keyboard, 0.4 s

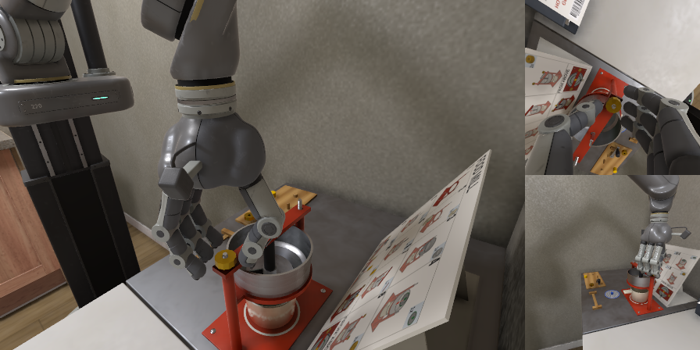R -58 230 289, 0 100 0, -98 0 22, 35, tips 0 -29 176, 30 27 178, 0 29 178, -30 27 178. Base. Camera 426, -2 41 91, 100 5 0

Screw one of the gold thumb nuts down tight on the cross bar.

> a2 q28 x1
